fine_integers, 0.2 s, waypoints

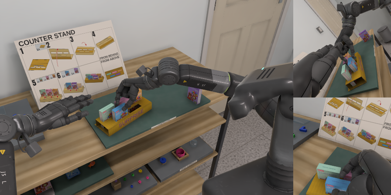R 598 169 108, -10 53 -84, 96 28 6, 14, tips 16 27 125, 15 68 125, 6 45 64, -10 43 56, -22 42 51. L 497 357 148, 23 -43 -87, -41 77 -48, 30, tips 55 -104 75, 27 -143 97, 4 -153 102, -17 -142 101, -39 -121 88. Base. Camera -110 377 697, 73 -32 -60, -40 -92 0
59757,16950,10824,-15862,-21591,-5290,1412,1595,2729,12460,1533,6813,12495,618,4471,6353,-988,4264,5592,-2222,4165,5103,49653,35733,14843,-7124,28393,-7340,2985,5530,-10356,7469,2712,-14338,9707,442,-15343,10199,-1727,-14192,10137,-3928,-12061,8823,0,0,0

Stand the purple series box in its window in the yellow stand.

59909,14111,12244,-17634,-20366,-5793,1538,1498,2480,12459,1529,6860,12545,618,4309,7130,-989,4009,6161,-2159,3969,5462,49621,35729,14861,-7122,28389,-7336,2970,5532,-10353,7470,2704,-14337,9711,441,-15346,10194,-1796,-14502,9726,-4025,-12298,8482,1,9,3
